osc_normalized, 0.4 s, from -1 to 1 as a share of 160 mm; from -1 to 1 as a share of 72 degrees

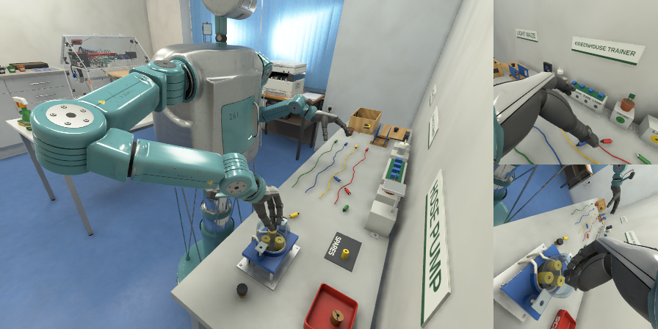R 392 -222 136, 38 2 -93, -4 100 1, 10, tips 15 32 124, 24 58 125, 7 57 126. L 396 343 202, 66 -40 -63, -59 -80 -11, 96, tips 15 12 123, 21 -106 124, 4 -106 125. Base. Camera 572 -658 575, -46 74 -49, 83 55 4

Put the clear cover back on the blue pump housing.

[-0.001, 0.001, -0.066, 0.008, 0.021, -0.003, 1.00, 0.000, 0.000, 0.000, 0.000, 0.000, 0.000, 0.000, 0.000, 0.000, 0.000, 0.000, 0.000, 0.000, 0.000, 0.000, -1.00, 0.000, 0.000, 0.000, 0.000, 0.000, 0.000, 0.000, 0.000, 0.000, 0.000, 0.000, 0.000]
